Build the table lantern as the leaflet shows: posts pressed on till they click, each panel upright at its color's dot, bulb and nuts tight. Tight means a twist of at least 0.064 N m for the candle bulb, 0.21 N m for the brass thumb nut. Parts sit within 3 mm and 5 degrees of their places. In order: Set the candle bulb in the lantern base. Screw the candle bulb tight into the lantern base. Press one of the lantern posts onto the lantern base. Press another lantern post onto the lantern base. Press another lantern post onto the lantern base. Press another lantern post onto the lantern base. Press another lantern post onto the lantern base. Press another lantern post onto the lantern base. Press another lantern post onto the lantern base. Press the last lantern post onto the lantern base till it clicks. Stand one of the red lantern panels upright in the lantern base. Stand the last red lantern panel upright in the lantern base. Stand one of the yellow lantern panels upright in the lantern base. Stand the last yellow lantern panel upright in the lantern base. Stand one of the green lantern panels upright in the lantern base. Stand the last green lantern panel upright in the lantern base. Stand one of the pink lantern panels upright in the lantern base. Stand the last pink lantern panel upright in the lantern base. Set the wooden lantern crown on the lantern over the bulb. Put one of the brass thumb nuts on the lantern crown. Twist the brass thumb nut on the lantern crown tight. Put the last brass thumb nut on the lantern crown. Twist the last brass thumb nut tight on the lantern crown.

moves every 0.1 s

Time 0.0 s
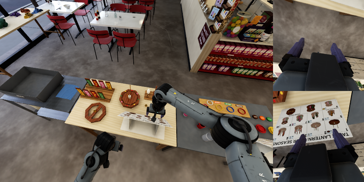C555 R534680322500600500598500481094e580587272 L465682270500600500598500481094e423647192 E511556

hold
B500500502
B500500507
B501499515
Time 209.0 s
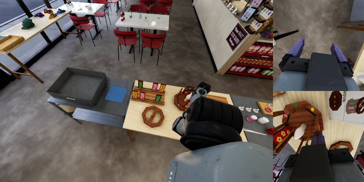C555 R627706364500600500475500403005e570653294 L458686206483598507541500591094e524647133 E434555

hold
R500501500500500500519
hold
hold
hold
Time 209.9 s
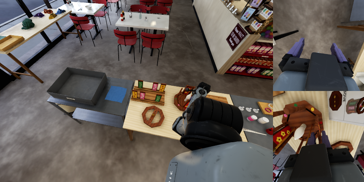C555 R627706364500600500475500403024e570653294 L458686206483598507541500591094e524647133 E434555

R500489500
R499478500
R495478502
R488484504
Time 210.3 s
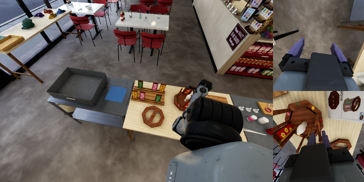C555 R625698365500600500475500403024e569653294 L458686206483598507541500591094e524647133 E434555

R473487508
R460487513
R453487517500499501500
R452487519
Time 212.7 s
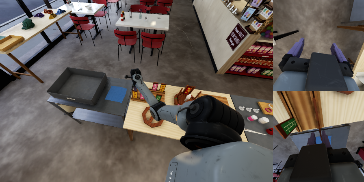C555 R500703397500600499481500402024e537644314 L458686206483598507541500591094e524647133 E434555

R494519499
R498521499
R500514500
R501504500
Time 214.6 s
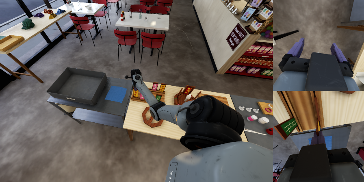C555 R502703398500600500481500402005e537644315 L458686206483598507541500591094e524647133 E434555

R539494516500492500500
R547496517500491500500
R549496515500491500500
R549497512500491500500
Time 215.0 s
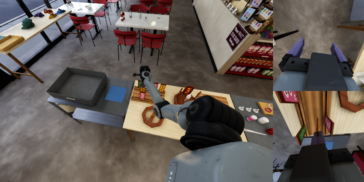C555 R521700405499600500494500400005e544644317 L458686206483598507541500591094e524647133 E434555

R551497511500490499500
R551496508500490499500
R551496506500491500500
R551497503500491500500
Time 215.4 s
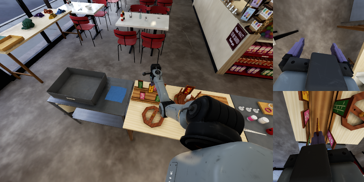C555 R544699408500600500509500400005e551645318 L458686206483598507541500591094e524647133 E434555

R552497501500490499500
R551496499500490499500
R551496497500491500500
R551497496500491500500
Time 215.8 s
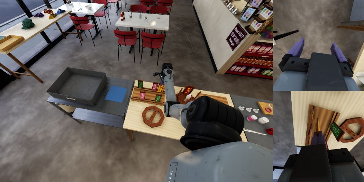C555 R567697408500600500524500403005e559645318 L458686206483598507541500591094e524647133 E434555

R551497495500490500500
R551498494499490499500
R551499494499491499500
R551499496500491500500
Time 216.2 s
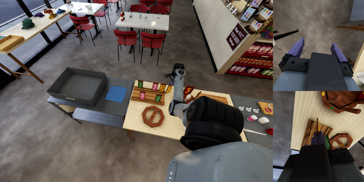C555 R590696406500600500538500407005e567644318 L458686206483598507541500591094e524647133 E434555

R551500498500491500500e524489510
R551502500500491499500
R549503502501492500500
R538505501500495500500
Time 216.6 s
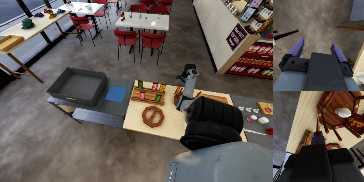C555 R612697405500600500550500413005e578638323 L458686206483598507541500591094e524647133 E434555

R526505500
R513503499
R504501499
hold
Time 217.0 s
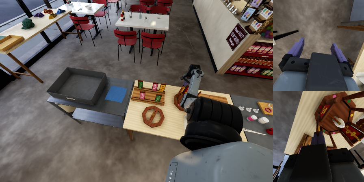C555 R620699405500600500551499414005e583635324 L458686206483598507541500591094e524647133 E434555

hold
R502501498
R504501495
R504502494
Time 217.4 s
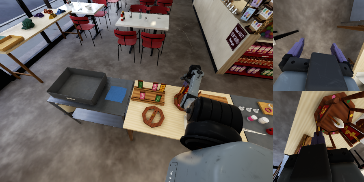C555 R621699404500600500551500414005e583636324 L458686206483598507541500591094e524647133 E434555

R502503496
R501505498
R501507500
R500509500
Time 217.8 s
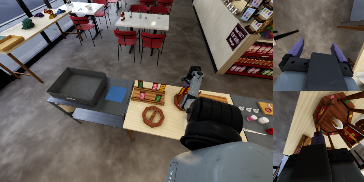C555 R621701403500600499551499414005e583636323 L458686206483598507541500591094e524647133 E434555

R500511500
R500512500
R500510500
R500506500
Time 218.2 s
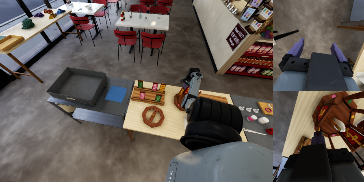C555 R621706403500600499551499414005e584635323 L458686206483598507541500591094e524647133 E434555

hold
R500502500501500500500
hold
R500502500501500500519
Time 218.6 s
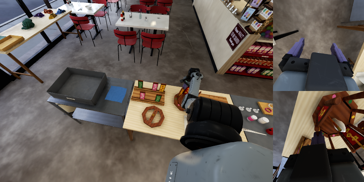C555 R621706403500600500552500414005e584635323 L458686206483598507541500591094e524647133 E434555

hold
hold
hold
hold
hold
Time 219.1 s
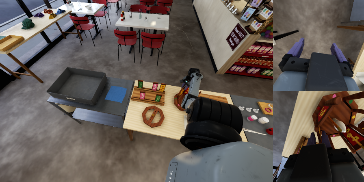C555 R621707403500600500552500414024e584635323 L458686206483598507541500591094e524647133 E434555

R500500500500500500500
hold
hold
R500489500
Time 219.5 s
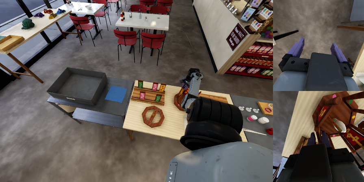C555 R621706403500600500552500414024e584635323 L458686206483598507541500591094e524647133 E434555

R499478500
R495477503500501500500
R489481507500504500500
R479483513500510500500
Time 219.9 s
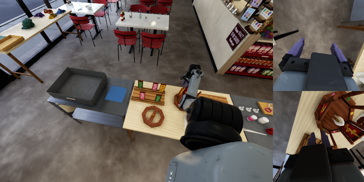C555 R618696405500600500547500412024e581637323 L458686206483598507541500591094e524647133 E434555

R470485518500515500500
R463489520500518500500
R461495518500519500500
R461502515500519500500
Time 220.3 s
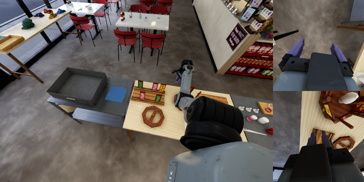C555 R602693413501600500521500402024e574636327 L458686206483598507541500591094e524647133 E434555

R460507512500519501500
R459511508500518501500
R459514505500518500500
R460515503500518500500
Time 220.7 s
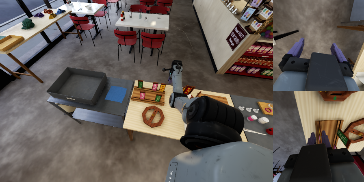C555 R583698417500600500492500400024e566637328 L458686206483598507541500591094e524647133 E434555

R463515503500516500500
R474515501500509500500
R486515500
R495519500
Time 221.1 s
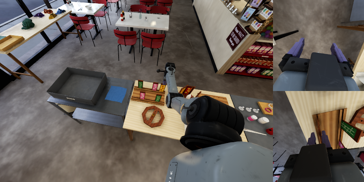C555 R573705417500600500481500402024e561638328 L458686206483598507541500591094e524647133 E434555

R499521500
R500513500
hold
hold
R500500500500500500476
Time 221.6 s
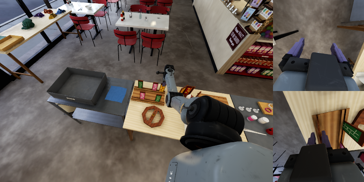C555 R573710417500600500481500402024e561637329 L458686206483598507541500591094e524647133 E434555

R500500500
hold
hold
hold
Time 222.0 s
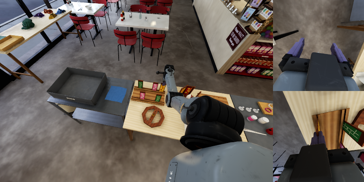C555 R573710417500600500481500402005e561637329 L458686206483598507541500591094e524647133 E434555

hold
hold
hold
R500490500
R501481499
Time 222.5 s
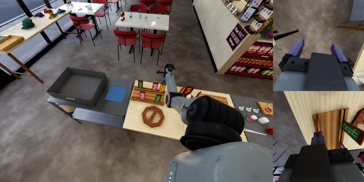C555 R573706417500600500481500402005e561637329 L458686206483598507541500591094e524647133 E434555

R504479493
R509482484500498500500
R515485470500494500500
R521486459499491500500
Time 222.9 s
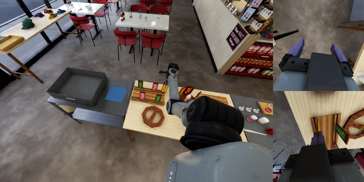C555 R578698408500600501487501401005e562643320 L458686206483598507541500591094e524648133 E434555

R525489453499490500500
R526492453499489500500
R526495453499489500500e495514465
R527498453499489500500
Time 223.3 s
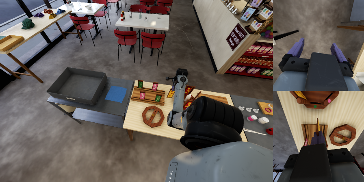C555 R590695387500600500503500400005e562651303 L458686206483598507541500591094e524647133 E434555

R529501454499489500500
R531502456500489500500
R533503457500489500500
R534505459499489500500
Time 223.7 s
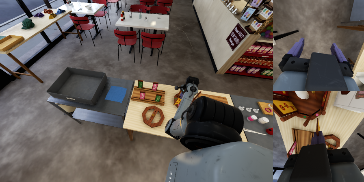C555 R604696367500600501520501402005e559654291 L458686206483598507541500591094e524647133 E434555

R538505463499489500500
R542505468500490499500
R546505474500490499500
R549503481499489500500
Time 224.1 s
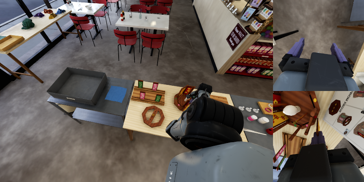C555 R623698354500600500536500407005e560654289 L458686206483598507541500591094e524647133 E434555

R552500493500489500500
R551498504500490499500
R542497514500491499500
R530498521500493499500
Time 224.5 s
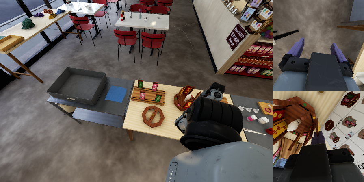C555 R643697357500600500550500413005e574651297 L458686206483598507541500591094e524647133 E434555

R514502523500496500500
R502505520
R498504512
hold
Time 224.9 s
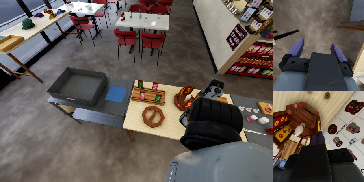C555 R645699364500600500552500415005e581648302 L458686206483598507541500591094e524647133 E434555

hold
R499500504
R497500508
R497501508
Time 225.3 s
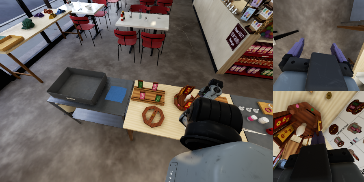C555 R644699366500600500552500414005e581647303 L458686206483598507541500591094e524647133 E434555

R497503505
R498505502
R500507500
R500509499
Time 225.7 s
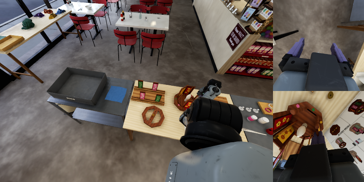C555 R644702367500600500552500414005e581647303 L458686206483598507541500591094e524647133 E434555

R500511500
R500512500
R500511500
hold
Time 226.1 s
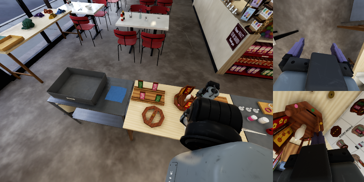C555 R644706367500600500552500414005e582647302 L458686206483598507541500591094e524647133 E434555

R500502500
hold
hold
R500502500500501499519
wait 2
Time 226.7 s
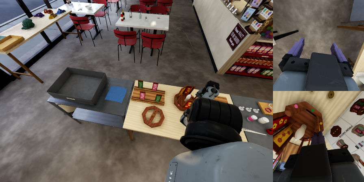C555 R644706367500600499551499414005e582647302 L458686206483598507541500591094e524647133 E434555

R500502500501500500500
hold
hold
hold
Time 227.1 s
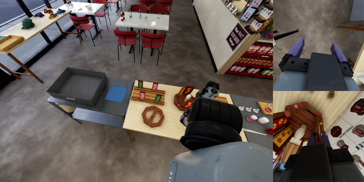C555 R644707367500600500551500414024e582647302 L458686206483598507541500591094e524647133 E434555

hold
R500489500
R499478500
R497475504
